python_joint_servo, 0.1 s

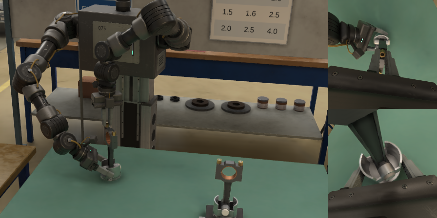R joints 70 5 -121 67 -13 34 -129, 452 98 33, -35 74 -57, 90 43 0, 79. L joints 115 5 -125 118 -51 9 -123, 426 77 222, 0 0 -100, -62 78 0, 13. Torso joints 795. Camera 1977 725 969, -89 -24 -38, -28 96 4
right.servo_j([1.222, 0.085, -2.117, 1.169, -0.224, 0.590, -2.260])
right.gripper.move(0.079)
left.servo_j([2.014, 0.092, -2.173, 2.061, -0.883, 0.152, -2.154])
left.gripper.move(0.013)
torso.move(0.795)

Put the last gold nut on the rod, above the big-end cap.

right.servo_j([1.222, 0.085, -2.117, 1.169, -0.224, 0.591, -2.260])
right.gripper.move(0.066)
left.servo_j([2.016, 0.093, -2.182, 2.061, -0.872, 0.150, -2.318])
left.gripper.move(0.000)
